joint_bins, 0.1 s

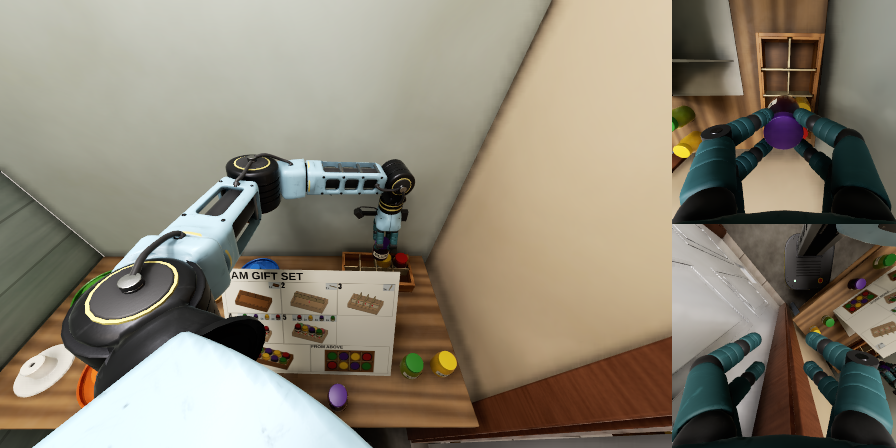R joints 19 132 25 130 -30 92 134, 261 -229 497, 0 0 -100, 0 100 0, 45, tips 19 -31 131, 19 30 131, -19 30 131, -19 -30 131. L joints 81 43 -90 83 -96 83 78, 537 226 196, 0 -1 -100, 79 61 0, 19, tips 19 17 130, 19 -19 130, -19 -19 130, -19 18 130. Torso joints 842. Base. Head 40 45. Camera 114 53 706, 54 45 -71, 64 -77 0

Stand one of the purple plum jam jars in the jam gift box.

128 128 128 128 128 128 128 103 128 128 128 128 128 128 128 128 128 128 128 128 126 128 126 122 128 123 123 11 128 128 128 128 128 128 128 128 128 128 128 128 128 128 128 128 128 128
